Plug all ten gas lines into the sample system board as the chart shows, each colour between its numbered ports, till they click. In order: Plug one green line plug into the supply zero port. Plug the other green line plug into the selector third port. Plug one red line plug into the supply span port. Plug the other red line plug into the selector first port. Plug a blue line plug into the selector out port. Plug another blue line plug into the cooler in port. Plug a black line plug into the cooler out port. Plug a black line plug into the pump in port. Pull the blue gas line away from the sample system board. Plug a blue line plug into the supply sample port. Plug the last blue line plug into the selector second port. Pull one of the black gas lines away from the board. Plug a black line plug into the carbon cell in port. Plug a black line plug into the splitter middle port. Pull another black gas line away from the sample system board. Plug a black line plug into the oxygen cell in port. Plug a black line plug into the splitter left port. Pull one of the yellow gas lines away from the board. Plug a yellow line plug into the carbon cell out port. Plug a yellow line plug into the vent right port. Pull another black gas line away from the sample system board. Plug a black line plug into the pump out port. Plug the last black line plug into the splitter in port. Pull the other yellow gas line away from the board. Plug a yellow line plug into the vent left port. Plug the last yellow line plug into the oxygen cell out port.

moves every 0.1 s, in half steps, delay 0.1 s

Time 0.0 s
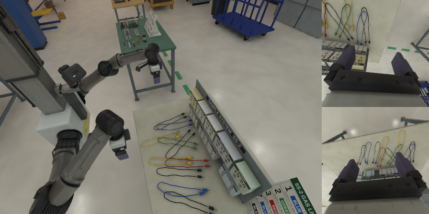C548 R450656324500600500474500597094e400648272 L483657446500600500474500597094e408642457

hold
R500498500 L500498500
R500490500e500490500 L500490500e500490500
R500480500e500480500 L500480500e498478501
R500470500e500470500 L500470500e499466503
R500464500e500464500 L500464500e502464499
R500454500e501458502 L500454500e507468492
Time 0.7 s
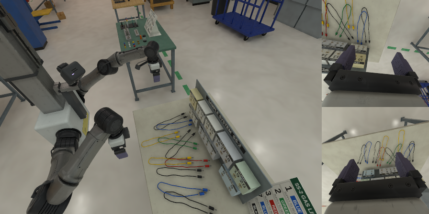C548 R450652324500600500474500597094e400645272 L483653446500600500474500597094e408638457

R500450500e500454504 L502448499e511474482
R502452499e501454502 L502452499e507470489
R500456500e500456500 L500458500e501460497
R500460500e500460500 L500460500e502460499
R500458500e500458500 L500458500e502460499
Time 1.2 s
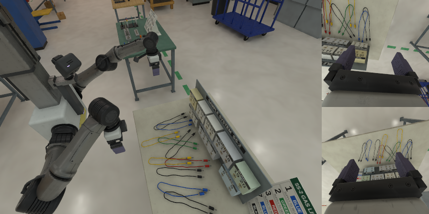C548 R450639324500600500474500597094e400633273 L483641446500600500474500597094e409629455

R500456500e500458500 L500458500e502462496
R500460500e500460500 L500460500e501462497
R500462500e500460500 L500460500e500460500
R500462500e499460498 L500462500e498456505
R500462500e500460500 L501462502e498456505
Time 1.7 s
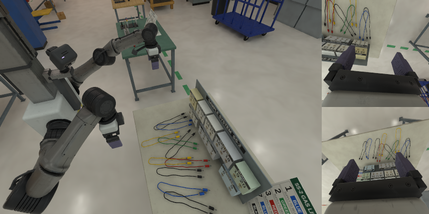C548 R450629324500600500474500597094e400622273 L483630445500600500474500597094e409618454

R500458500e500460500 L500458500e501460497
R500458500e500460500 L500458500e501460497
R500460500e500460500 L501462497e499456503
R500462500e500460500 L500460500e499458503
R500458500e500458500 L500456500e502462496
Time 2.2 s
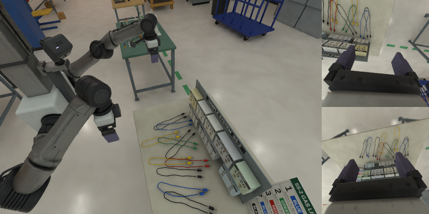C548 R450618324500600500474500597094e400611273 L483619445500600500474500597094e409607455

R500458500e500458500 L500456500e501460497
R500458500e500458500 L500460500e499456503
R500460500e500458500 L501458502e500460500
R500458500e500458500 L500458500e500456500
R500458500e500458500 L501458497e498456501
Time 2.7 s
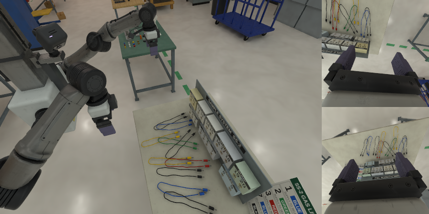C548 R450607324500600500474500597094e400600273 L483608446500600500474500597094e409596455

R500458500e500458500 L500458500e498454504
R500460500e500458500 L500460500e497452506
R500466500e501462497 L500466500e494446513
R500474500e500468496 L500474500e492450514
R500484500e499480498 L499484503e495470507
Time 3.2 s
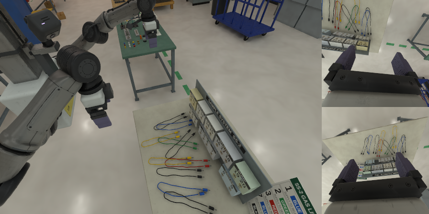C548 R450596324500600500474500597094e400589272 L483597445500600500474500597094e408584456

Le498490501
hold
L499498498
hold
hold
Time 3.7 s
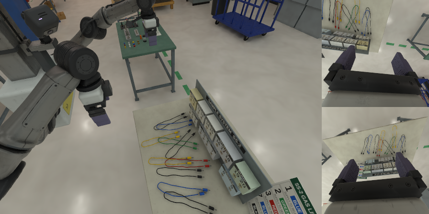C548 R450594324500600500474500597094e400587272 L483595446500600500474500597094e408580457

B501500500
B507500500
B517500500
B530500500
B541500500
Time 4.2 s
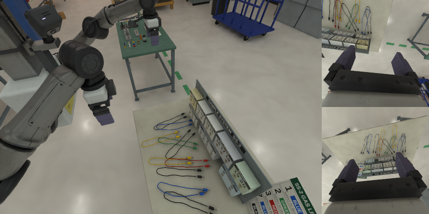C548 R454594325500600500474500597094e403587273 L487596447500600500474500597094e411580458

B551500500
B558500500
B563501500
B566501501
B567500501
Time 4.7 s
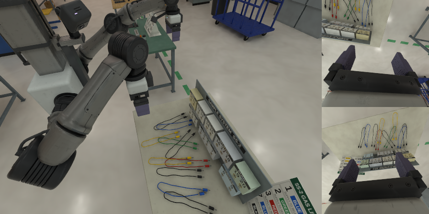C548 R483594333500600500474500597094e429587280 L515595455500600500474500597094e437580465

B566500500
B563500500
B557500500
B549500500
B539500500
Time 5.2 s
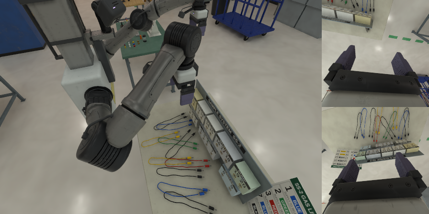C548 R515594342500600500474500597094e462587289 L547595463500600500474500597094e470580474

B529500500
B518500500
hold
hold
hold
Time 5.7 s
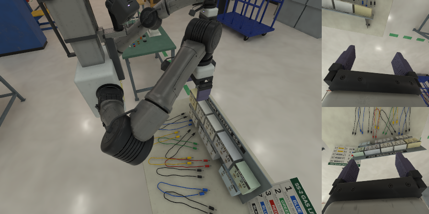C548 R526594345500600500474500597094e476587293 L558595466500600500474500597094e483580477

hold
hold
hold
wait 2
R501502502
R503502505502500499500
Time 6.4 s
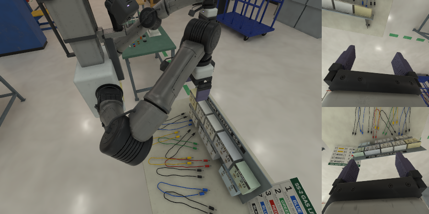C548 R525594344500600500474500597094e475587293 L558595466500600500474500597094e483580477

R505504509503498498500
R507506512504498500500
R509508516504498500500
R509510520506498499500e513510502
R510512522508498498500e516516500
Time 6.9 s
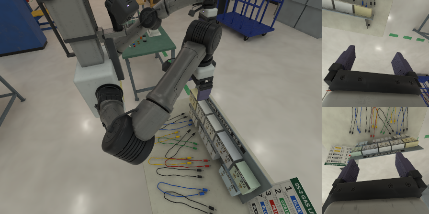C548 R527596348501600503472497596094e476587293 L558595466500600500474500597094e483580477

R513514523510498497500e516516500
R513514527510498497500e515512503
R513516532512498498500e515512503
R514518533514498497500e518514504
R515518535514498497500e520518503
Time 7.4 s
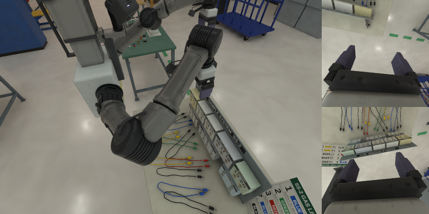C548 R531600355503599513471489595094e481590294 L558595466500600500474500597094e483580477

R516518539515498498500e521520504
R515518542517498497500e521522504
R515520542520498498500e520524503
R515520542521498497500e519526501
R514520545524498498500e519528501
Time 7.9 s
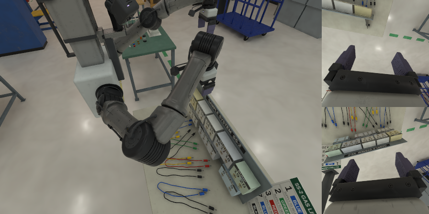C548 R535605365505596528468475592094e486595295 L558595466500600500474500597094e483580477

R512518546524500498500e522532502
R512518546525500500500e522534502
R512516546528500500500e519534501
R510514545528502500500e516536500
R511512544529502502500e516538500
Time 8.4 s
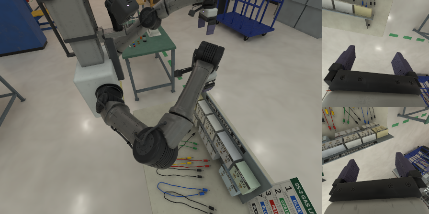C548 R538609377507587549468455583094e492604295 L558595466500600500474500597094e483580477

R510512542531504501500e516542500
R511508540533506502500e512542498
R509506536533506502500e509544495
R510502534534506504500e507542496
R511500531534508504500e504542495
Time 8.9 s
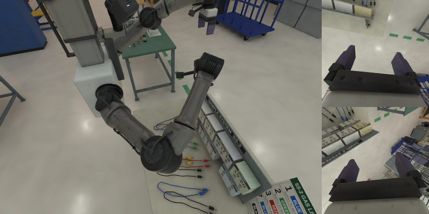C548 R541612388508570571472433569094e496614295 L558595466500600500474500597094e483580477

R510498526535510505500e504548495
R512496521535510505500e501546493
R512494516538510506500e498548492
R513490511538512506500e494548490
R514490504536514507500e491542489
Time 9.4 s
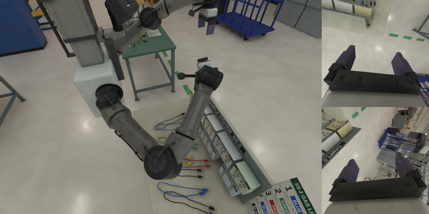C548 R544610394513543589480413545094e496626293 L558595466500600500474500597094e483580477

R515486498536514507500e485540490
R515486494538516506500e484542488
R516486488538516506500e485542490
R516488484536516507500e481540488 Le500500500
R518492478534516508500e480538489
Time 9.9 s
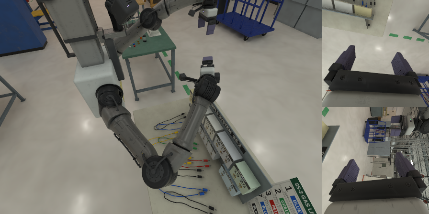C548 R549607392525512596490402515094e493637291 L558595466500600500474500597094e483580477

R516502479534516511500e477536488
R514516480531514514500e478534490
R513528483530512520500e479534491
R512544489527512524500e476538491
R510562494526510529500
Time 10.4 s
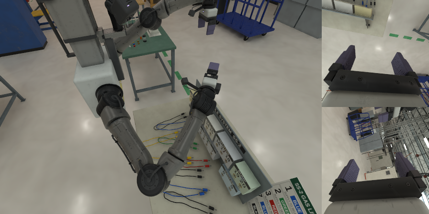C548 R552610387538489592503401487094e487647288 L558595466500600500474500597094e483580477

R508576498523508533500
R505584497522508536500
R500590496521510537500
R495594496521510537500
R492594493519510538500
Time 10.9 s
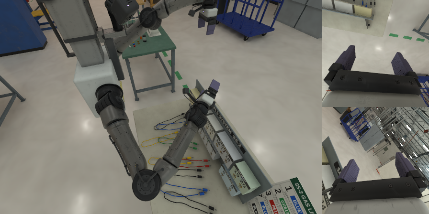C548 R554632386550483585530412464094e480655286 L558595466500600500474500597094e483580477

R490592490519510538500
R486590487518512536500
R482590485518514536500
R478588482516516537500e465510488
R476586479515516535500e467504487
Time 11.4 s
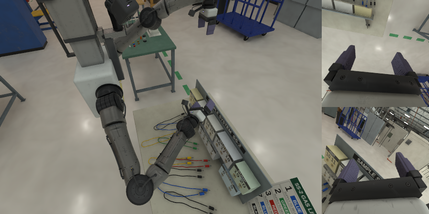C548 R550656383564487576551434445094e471664284 L558595466500600500474500597094e483580477

R474582478514516533500e469504490
R471580477513516532500e465508490
R468578477512518533500e465508490
R466574473511518531500e466504489
R465570471510518529500e466500489
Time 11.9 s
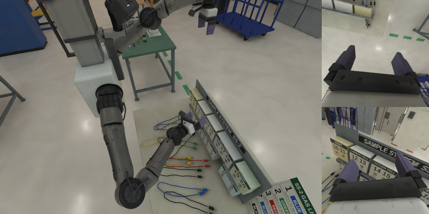C548 R542677377577500564558459429094e461666281 L558595466500600500474500597094e483580477

R464566472509518527500e469498490
R461564472509518527500e467498491
R461560472506518527500e470498492
R461554472505518525500
R461552472504518523500
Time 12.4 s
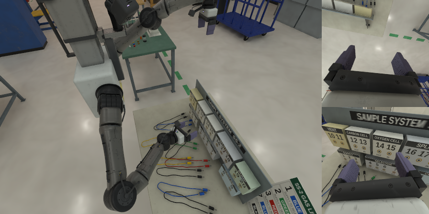C548 R532694370585515551553479418094e452666279 L558595466500600500474500597094e483580477

R459548473506516522500
R459544473505516520500
R460540474502516520500
R463536475501516518500
R464532477503514517500
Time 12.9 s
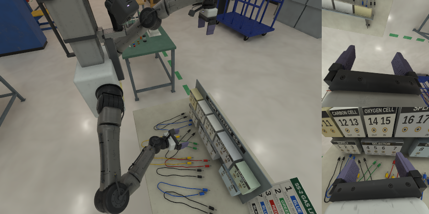C548 R521706363587530538542492410094e446664277 L558595466500600500474500597094e483580477

R467530478502512515500
R469526481501512513500
R471522482500510512500
R472520484500510512500
R477518483499508510500
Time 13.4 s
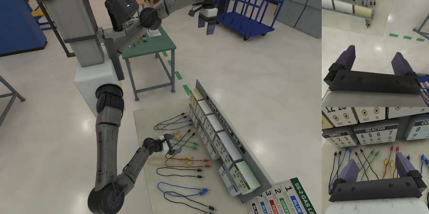C548 R512713357587540529533498406094e441662276 L558595466500600500474500597094e483580477

R480514489500508509500
R482512489499506507500
R486508492500506504500
R489506493499504503500
R493504495499502503500
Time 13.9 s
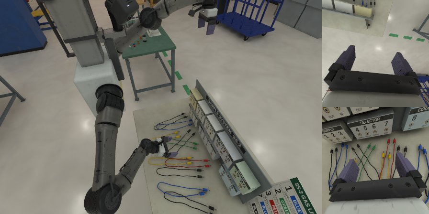C548 R507716354586546524527500404094e439661275 L558595466500600500474500597094e483580477

R496502498
hold
hold
hold
R509508508500502500460 L496504493
R520518519500506500460e486558520 L491510484498502501500
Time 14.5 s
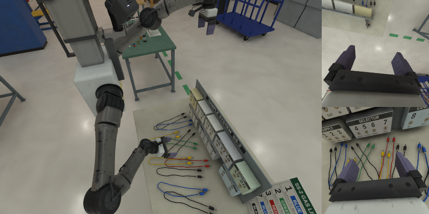C548 R507717354585547523526500404094e439660275 L558595466500600500474500597094e483580477

R538532534500516500460e464616550 L481518471495504503500e483478530
R551546545500526500460e468652581 L473524460492504507500e483482542
R558554557500532500460e490658604 L467530450492504507500e486488545
R563554558500534500460 L466532444491506505500e491496542
R562554557500536500465 L464534440490506506500e496502534
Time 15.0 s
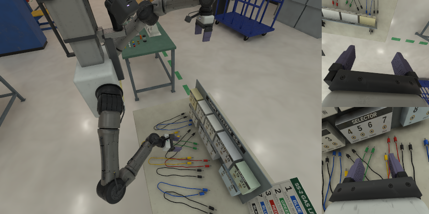C548 R519728364588547505506500400058e434690291 L551602456496600495477504597094e479575485

R561554555501536502500 L462534441490506506500
R559556556501536502500 L463534443491506508500
R560556553500536500500 L465534442491506508500
R556556551500532500500 L465536442491506508500
R550556543500528500500 L463536443490506506500e510516513
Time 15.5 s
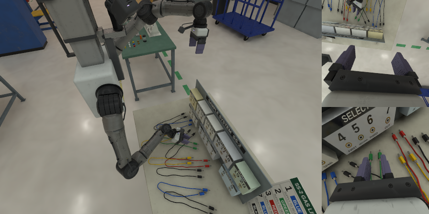C548 R536743379585547477474500404028e441717325 L541611440489599487482510598094e478575491

R534550524500518500500 L465536442490506506500
R518538508 L465536442491506508500
R505520497 L461534439491506508500e517524502
L462534441491506508500e520530503
L464534445490506506500
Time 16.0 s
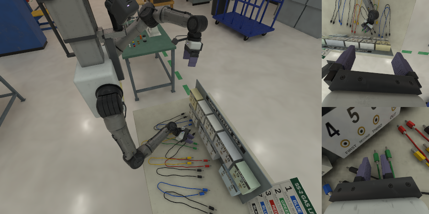C548 R543752383582547468464500407028e447722341 L531620425482596480487518598094e481580492

L465534442490506506500
L464536440491506508500
L465534442491506508500
L465532446492506507500e518530487
L469528453491504505500e520532491
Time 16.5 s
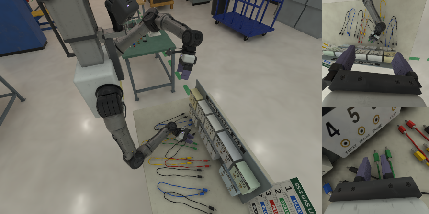C548 R542752383582547468464500407028e447722341 L521629410475593473491525596094e485586490

L478520466e514524492
L488512479497502502500e508512493
L494506490e502504496
hold
hold
